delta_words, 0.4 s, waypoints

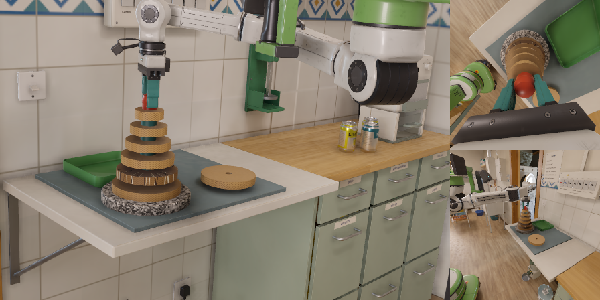R -175 302 1556, 0 100 0, -36 0 93, 40. Base. Camera 586, 2 26 97, 100 -7 0

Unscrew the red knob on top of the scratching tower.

R left 1 up 1 near 1 tipaway 1 ccw 51 close 9 B500500500
